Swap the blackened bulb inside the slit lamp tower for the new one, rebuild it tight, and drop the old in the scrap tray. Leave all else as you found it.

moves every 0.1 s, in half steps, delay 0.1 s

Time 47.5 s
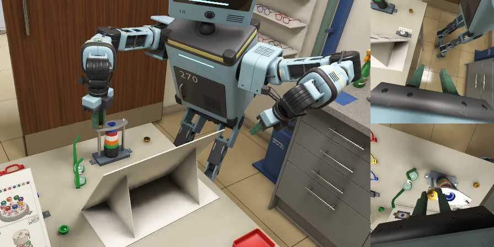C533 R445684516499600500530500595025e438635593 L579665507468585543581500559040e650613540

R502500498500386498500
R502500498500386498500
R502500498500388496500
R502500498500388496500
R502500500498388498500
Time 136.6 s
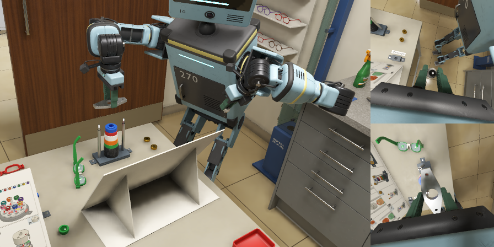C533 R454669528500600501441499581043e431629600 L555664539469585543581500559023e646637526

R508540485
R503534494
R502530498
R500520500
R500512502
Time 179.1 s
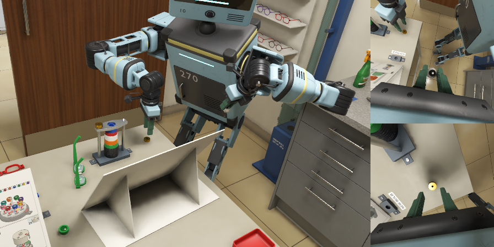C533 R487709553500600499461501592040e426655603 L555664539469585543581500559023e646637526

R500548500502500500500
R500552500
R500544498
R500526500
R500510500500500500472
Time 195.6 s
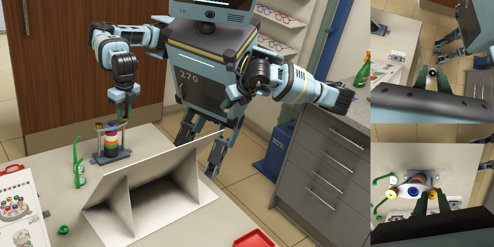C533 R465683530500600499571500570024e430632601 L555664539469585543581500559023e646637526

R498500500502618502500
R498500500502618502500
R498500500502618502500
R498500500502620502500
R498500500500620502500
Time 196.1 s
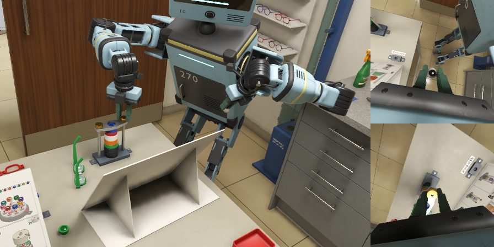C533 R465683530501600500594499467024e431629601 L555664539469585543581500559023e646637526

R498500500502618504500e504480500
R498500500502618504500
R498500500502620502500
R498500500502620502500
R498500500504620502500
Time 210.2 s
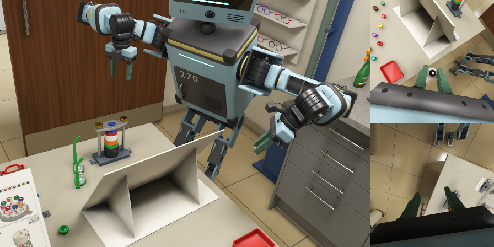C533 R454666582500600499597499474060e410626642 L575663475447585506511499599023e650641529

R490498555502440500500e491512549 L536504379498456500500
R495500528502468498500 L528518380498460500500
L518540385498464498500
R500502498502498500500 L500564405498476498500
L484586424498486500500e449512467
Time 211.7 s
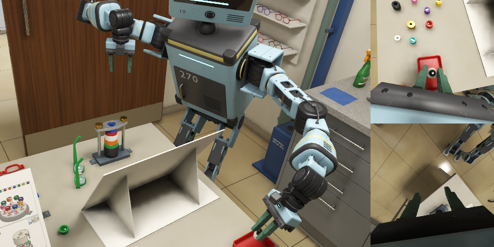C533 R452666592500600500599500512060e407629653 L576704429449585484471500596023e623651512

L500520500
L498540502
L498548504
L498542504
L498532504
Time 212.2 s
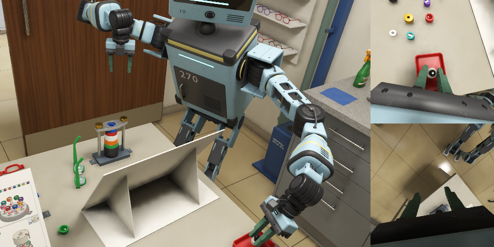C533 R452666592500600500599500512060e407629653 L576712430450585485471500596023e622654512

L498524502
L500514500
L500506500500498500515
hold
hold
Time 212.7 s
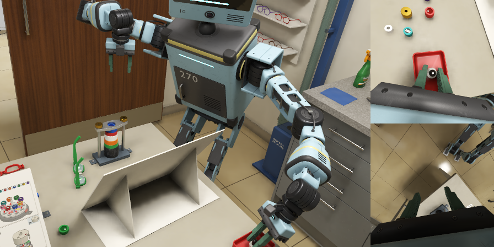C533 R452666592500600500599500512060e407629653 L576717430450585484470500595032e622656512

hold
L502498500e498492498
L506482501
L510462501
L516448506
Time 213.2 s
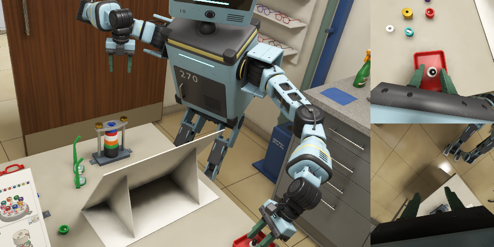C533 R452666592500600500599500512060e407628653 L577714430450585484470500595038e623655512

L521440506
L529430509
L535424510
L535424510
L531434509
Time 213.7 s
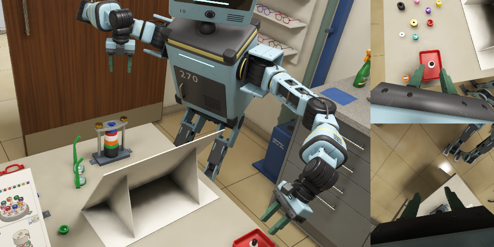C533 R452666592500600500599500512060e407628653 L585694432450585484470500595038e632647516

L525448509
L518464506
L510482501e502486500
L502494500
hold
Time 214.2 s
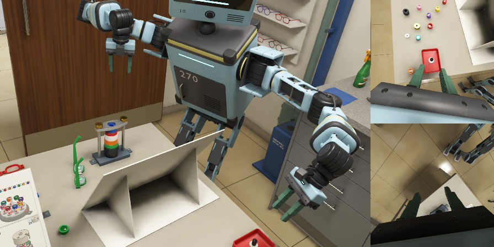C533 R452666592500600500599500512060e407629653 L589686434450585484470500595038e634643517

hold
hold
hold
hold
hold
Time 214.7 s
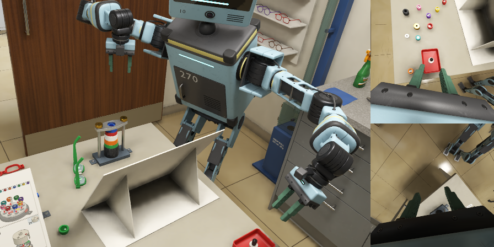C533 R452666592500600500599500512060e407629653 L589685434450585484470500595038e634643517

hold
hold
hold
hold
hold
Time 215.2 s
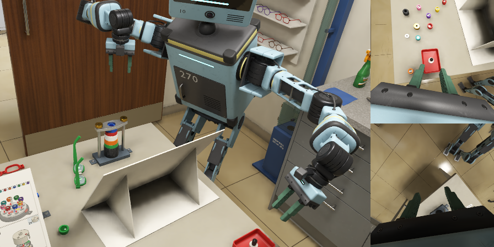C533 R452666592500600500599500512060e407629653 L589685434450585484470500595038e634643517

done
